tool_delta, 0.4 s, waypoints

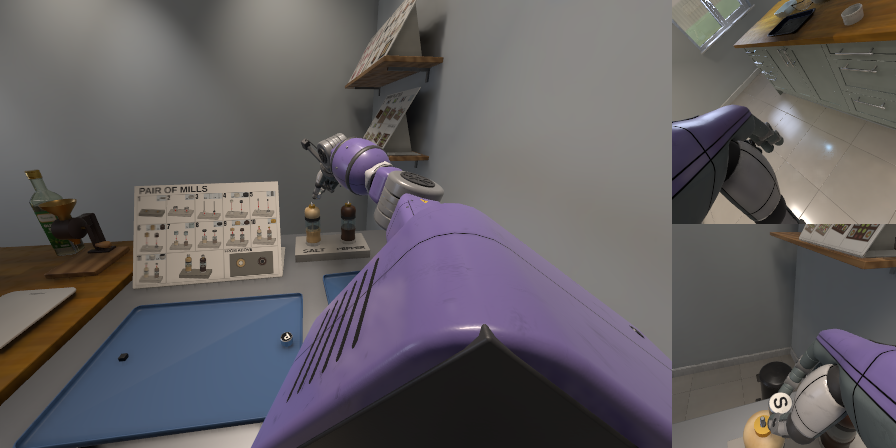R -60 236 795, -47 85 23, 44 0 90, 9, tips 14 30 124, 15 65 125, 7 45 63, -10 43 55. L -376 218 -499, 0 100 0, 96 0 -29, 96, tips 15 12 123, 21 -106 124, 4 -106 125, -13 -107 122. Base. Head -73 24. Camera 1354, 0 40 92, 100 0 0

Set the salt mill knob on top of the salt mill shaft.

R512494512503501502491t501513496i502487496m500500500r500499501 B500500500
